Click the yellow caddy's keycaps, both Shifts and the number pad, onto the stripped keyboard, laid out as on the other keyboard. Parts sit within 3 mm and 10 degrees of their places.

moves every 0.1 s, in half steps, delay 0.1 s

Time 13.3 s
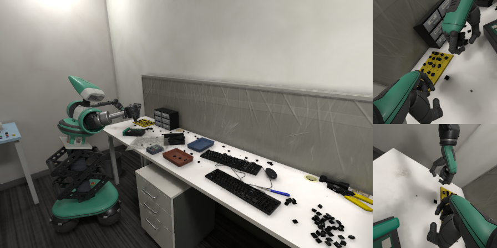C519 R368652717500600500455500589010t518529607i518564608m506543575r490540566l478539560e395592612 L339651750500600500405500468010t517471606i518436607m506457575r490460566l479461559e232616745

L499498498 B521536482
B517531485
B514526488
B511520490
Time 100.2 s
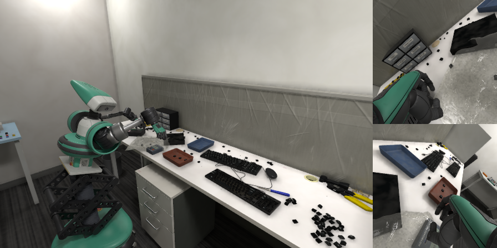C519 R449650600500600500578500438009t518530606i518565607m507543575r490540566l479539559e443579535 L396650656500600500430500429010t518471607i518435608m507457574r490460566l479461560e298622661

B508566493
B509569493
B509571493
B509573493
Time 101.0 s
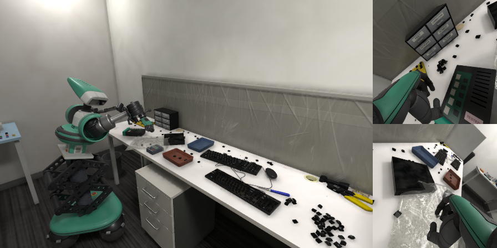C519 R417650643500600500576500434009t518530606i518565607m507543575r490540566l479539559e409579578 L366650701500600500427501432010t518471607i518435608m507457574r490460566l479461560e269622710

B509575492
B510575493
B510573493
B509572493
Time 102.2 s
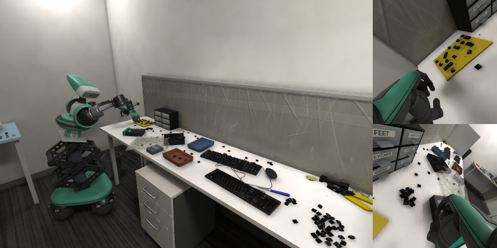C519 R375650707500600500572500430009t518530606i518565607m507543575r490540566l479539559e361579645 L327650768500600500423500436010t518471607i518435608m507457574r490460566l479461560e229622785

B505540496
B504535496
B504530497
L501498497 B503525497
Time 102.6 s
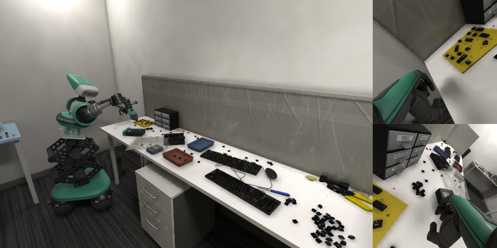C519 R365650722501600500571500429009t518530606i518565607m507543575r490540566l479539559e352579658 L318650784501600500422500437010t518471607i518435608m507457574r490460566l479461560e222622800

B503519498
B502514499
B501508500
hold
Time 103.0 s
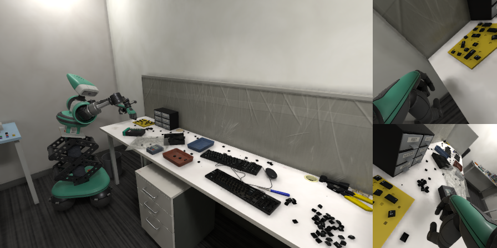C519 R361650729501600500570500429009t518530606i518565607m507543575r490540566l479539559e348579665 L315650791500600500422500438010t518471607i518435608m507457574r490460566l479461560e219622808

hold
hold
hold
hold
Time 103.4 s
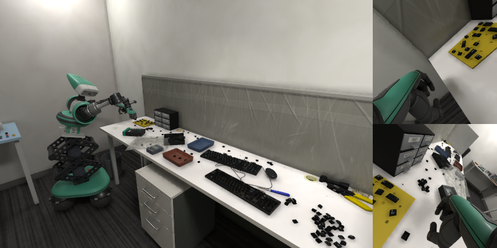C519 R361650729500600500570500429009t518530606i518565607m507543575r490540566l479539559e348579666 L315650792500600500422500438010t518471607i518435608m507457574r490460566l479461560e218622808

hold
hold
R510500506
R522504516
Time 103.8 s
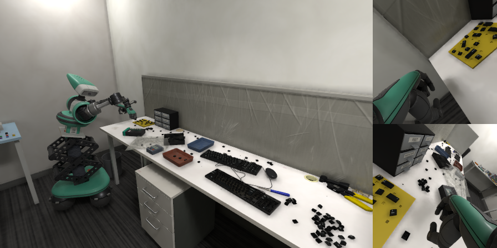C519 R361650729500600500570500429009t518530606i518565607m507543575r490540566l479539559e348579666 L315650792500600500422500438010t518471607i518435608m507457574r490460566l479461560e218622808

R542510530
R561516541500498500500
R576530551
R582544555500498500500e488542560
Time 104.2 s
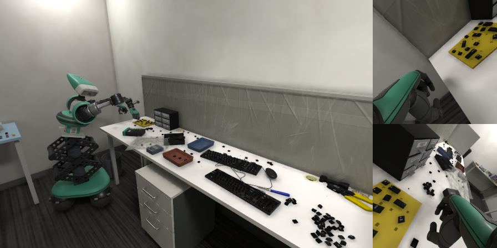C519 R369652735500600500570500429009t518530606i518565607m507543575r490540566l479539559e347582671 L315650792500600500422500438010t518471607i518435608m507457574r490460566l479461560e218622808

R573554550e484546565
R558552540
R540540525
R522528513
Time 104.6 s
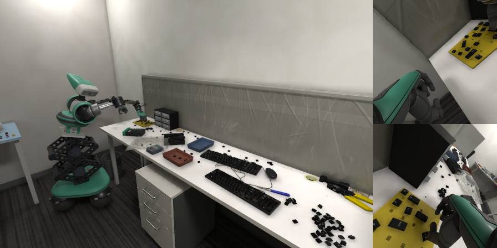C519 R384662745499600499571500429009t518530606i518565607m507543575r490540566l479539559e344592684 L315650792500600500422500438010t518471607i518435608m507457574r490460566l479461560e218622808

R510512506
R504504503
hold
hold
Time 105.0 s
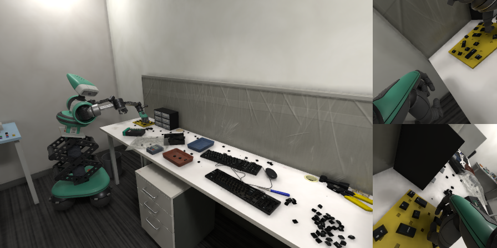C519 R387666747500600500571500430009t518530606i518565607m507543575r490540566l479539559e343595687 L315650792500600500422500438010t518471607i518435608m507457574r490460566l479461560e218622808

R501498502500484500500 L504500491500512500500
R503498505500466500500e517496471 L513498482500528500500
R506498508502446499500 L524498468500550500500
R510498511501430497500 L532498457500568500500
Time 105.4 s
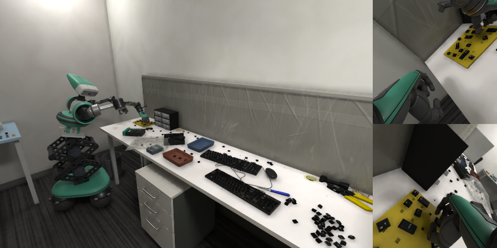C519 R388666748500600500579500438009t518530606i518565607m507543575r490540566l479539559e345595684 L316650790500600500416500445010t518471607i518435608m507457574r490460566l479461560e218622808

R511494512499422498500 L535498450500578500500
R508496512500422500500 L536498448500582500500
R508498512502422499500e517488442 L537498450499582498500e536502495
R511498512502422499500e516494443 L537498450499580498500
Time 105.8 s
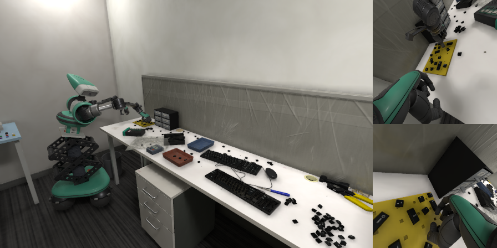C519 R390666751500600500600500495009t518530606i518565607m507543575r490540566l479539559e350592672 L324650779499600500400499504010t518471607i518435608m507457574r490460566l479461560e223624808

R511496512502422499500e514500448 L535498450499580498500
R510500511500422500500e513510451 L534500453499576498500
R510500511500422500500e510512459 L528498463499560498500
R510500511502422499500e510518466 L519498475500540500500
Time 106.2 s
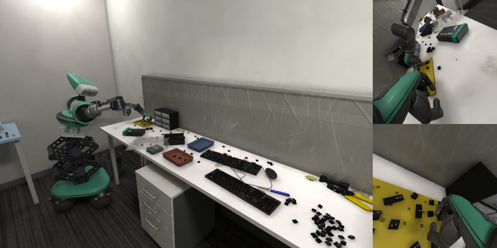C519 R392665753500600499587501550009t518530606i518565607m507543575r490540566l479539559e352592662 L332650769500600500417500556010t518471607i518435608m507457574r490460566l479461560e234624805

R510496511502424499500 L507498487502520499500
R512498510502428499500
R509498509502440499500
R507500505500454500500
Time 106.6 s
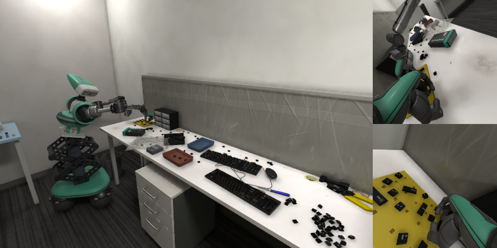C519 R394665756500600500549500587009t518530606i518565607m507543575r490540566l479539559e354597657 L333650766500600501425500567010t518471607i518435608m507457574r490460566l479461560e240625804

R504500503500472500500
hold
hold
hold
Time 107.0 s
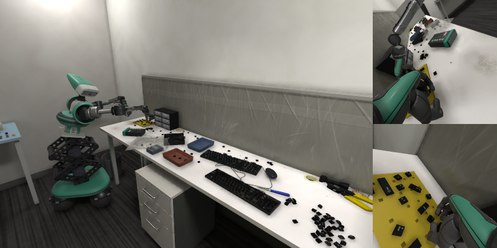C519 R395665757500600500533500594009t518530606i518565607m507543575r490540566l479539559e355602657 L333650766500600500425500566010t518471607i518435608m507457574r490460566l479461560e240625804

R499510503
R500520504498500501500
R500524504
R499520503
hold
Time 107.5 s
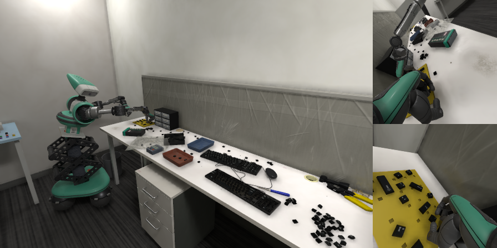C519 R395669757499600499533501594009t518530606i518565607m507543575r490540566l479539559e354604659 L333650766500600500425500566010t518471607i518435608m507457574r490460566l479461560e240625804

R499502498
hold
hold
hold
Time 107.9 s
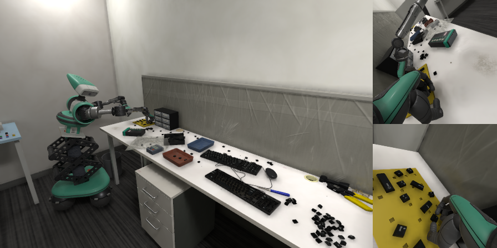C519 R395670757500600499533501594009t518530606i518565607m507543575r490540566l479539559e354604659 L333650766500600501425500566010t518471607i518435608m507457574r490460566l479461560e240625804

Rt500504500i500496500
Rt499505500
Ri500496500
Rt500501500
Rt501499499m500500499r500500499
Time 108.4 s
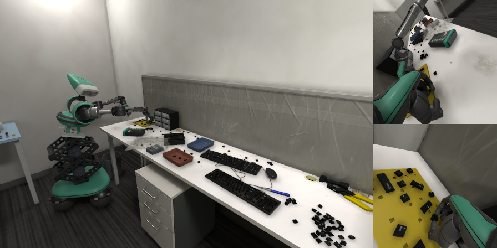C519 R394670757500600499533501594004t517533607i518562608m507543575r490540566l479539559e354604659 L333650766500600501425500566010t518471607i518435608m507457574r490460566l479461560e240625804

Rt501501498i501497498m500500497r500500497l500500497
Rl501500497
Rt500503499i500496499m500500497r500500497
Rm500500497r500500497l501501498
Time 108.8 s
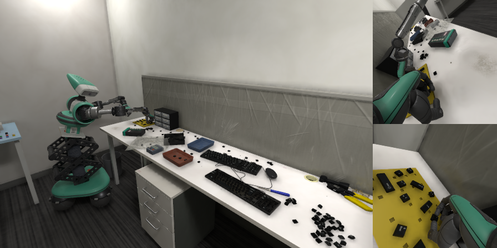C519 R395670757500600499533501594004t518533606i518560607m507543572r490540564l479539557e354604659 L333650766500600500425500566010t518471607i518435608m507457574r490460566l479461560e240625804

Rt500503499m500500497l500500498
Rt500504499m500500497r500500497l500500498
R500494500i501497499m500500497r500500497l500500498
R498482501m500500497l500501498
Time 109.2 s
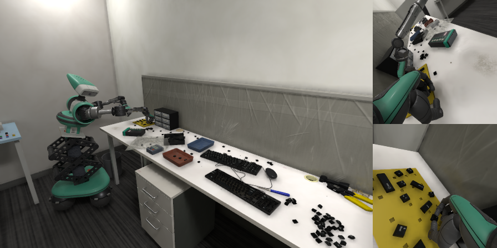C519 R394670757500600499533501594003t518533606i518560607m507543569r490540561l479540555e354604659 L333650766500600501425500566010t518471607i518435608m507457574r490460566l479461560e240625804

R499470498e498478496
R499460489500496500500i500496498m500501498r500501499l500501499e500478487 L500498500
R498456470500486500500e502488465
R493464438500472500500e505498439
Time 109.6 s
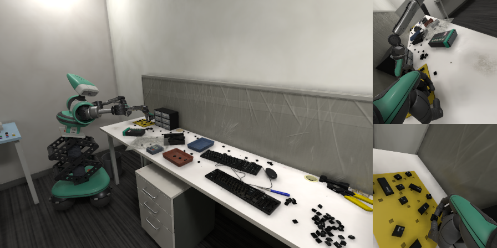C519 R394664757500600499532501595003t517533606i518560608m507543566r490540559l478541553e354601657 L333650767500600501425500566010t518471607i518435608m507457574r490460566l479461560e240625804

R493468412500458500500t501504499r499501499
R491468390500450500500
R487470378500446500500
R488470376500448500500
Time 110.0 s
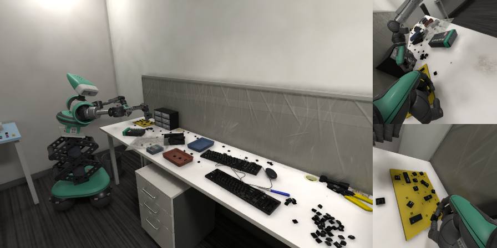C519 R393657740500600499506500600003t518534606i518560608m507544565r490541558l478541552e355602642 L333650766500600500425500566010t518471607i518435608m507457574r490460566l479461560e240625804

R487476374500454500500
R489482373499464503500e477500420
R488488376499472503500e471498421
R489490387498476501500
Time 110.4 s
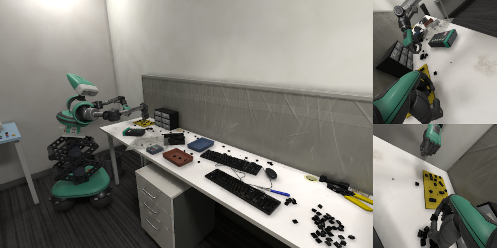C519 R390652714501600501474500597003t518534607i518560608m507544565r490542558l478541552e351603623 L333650767500600500425500566010t518471607i518435608m507457574r490460566l479461560e240625804

R489492404498480501500
R492496432498486501500
R496498462498492501500
R499500485 L500500500
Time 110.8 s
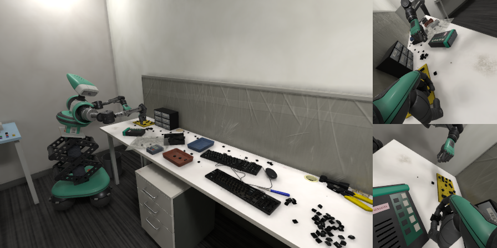C519 R388650694501600501461500592003t518534607i518560608m507544565r490542558l478541552e345604611 L333650766500600501425500566010t518471607i518435608m507457574r490460566l479461560e240625804

R500500496
hold
hold
B500498500
B502492500
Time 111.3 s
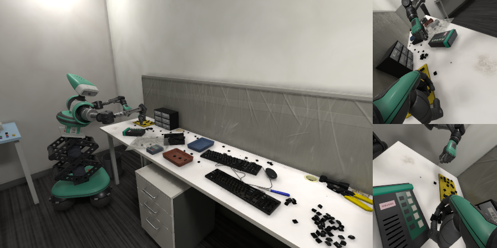C519 R388650692500600500459500591003t518534607i518560608m507544565r490542558l478541552e345604610 L333650766500600501425500566010t518471607i518435608m507457574r490460566l479461560e240625804

B504482501
R503502496501500502500 B506470501
B508460501
L504500495500500500500 B510451500
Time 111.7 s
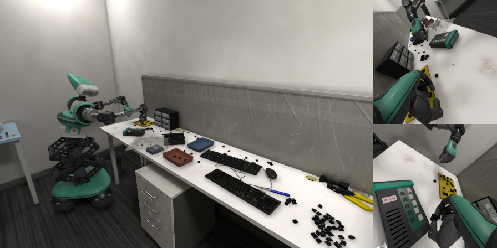C519 R392650690501600500459501591003t518534607i518560608m507544565r490542558l478541552e350604606 L336650764500600500425500566010t518471607i518435608m507457574r490460566l479461560e245625799

B511444501
B512438501
L501498497 B513435502
B513433501
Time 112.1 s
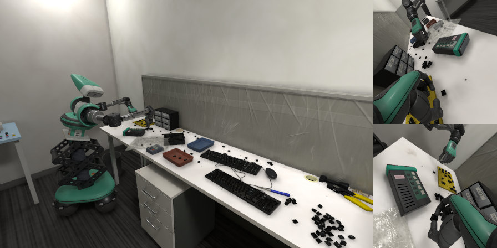C519 R411650673500600500459500591003t518534607i518560608m507544565r490542558l478541552e368604591 L356650747500600500425500566010t518471607i518435608m507457574r490460566l479461560e262625783

B513434501
B513436501
B513439501
B511445501
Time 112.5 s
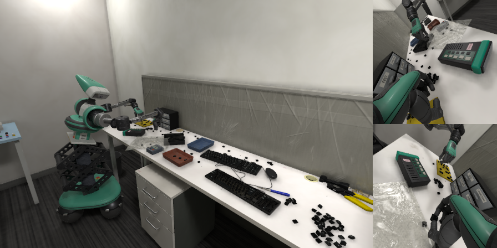C519 R432650654500600500459500591003t518534607i518560608m507544565r490542558l478541552e389604572 L377650728500600500425500566010t518471607i518435608m507457574r490460566l479461560e283625764

B509453501
B508462501
B506471501
B504482500
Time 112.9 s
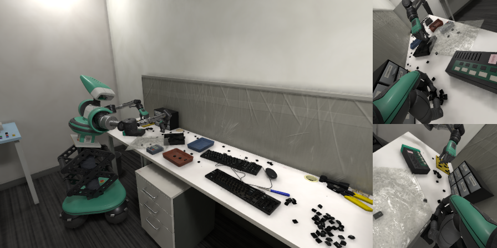C519 R448651640500600500458499591003t518534607i518560608m507544565r490542558l478541552e405604558 L392650714500600500424500566010t518471607i518435608m507457574r490460566l479461560e298625750

hold
L495498503
hold
hold
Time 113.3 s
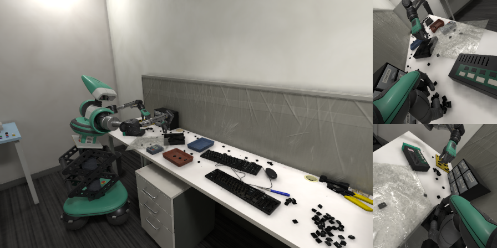C519 R452651637499600500458499591003t518534607i518560608m507544565r490542558l478541552e409604555 L396650711500600500424500566010t518471607i518435608m507457574r490460566l479461560e302625747

hold
hold
hold
hold
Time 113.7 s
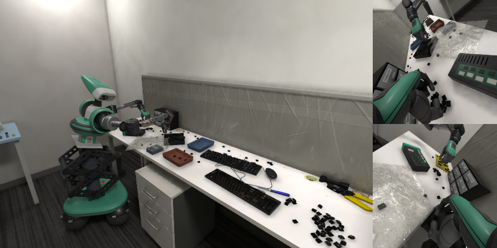C519 R451650637500600500458500591003t518534607i518560608m507544565r490542558l478541552e409604555 L396650711500600500424500566010t518471607i518435608m507457574r490460566l479461560e301625748

L496500513
L489502531
L479502560
L472504586
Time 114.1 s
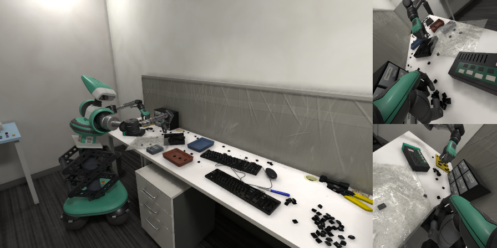C519 R451650637500600500458500591003t518534607i518560608m507544565r490542558l478541552e409604555 L395650713500600500424500566010t518471607i518435608m507457574r490460566l479461560e300625748

L469508606500502500500
L476514616
L508524608
L545536592500502500500e551494490
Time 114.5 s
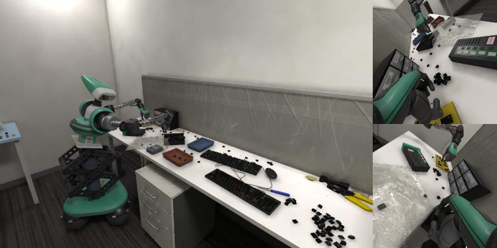C519 R451650638500600500458500591003t518534607i518560608m507544565r490542558l478541552e409604555 L389652735500600500425500566010t518471607i518435608m507457574r490460566l479461560e293625750

L566544567
L569548548
L547540534
L520528526
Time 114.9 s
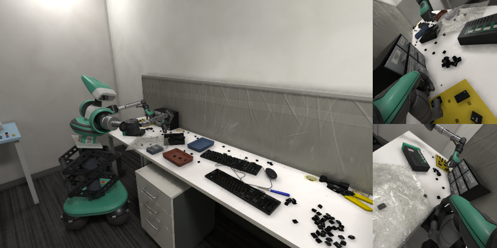C519 R451650638500600500458500591003t518534607i518560608m507544565r490542558l478541552e409604555 L400661751500600499426501567010t518471607i518435608m507457574r490460566l479461560e306624746

L505512513
L502504504
hold
hold
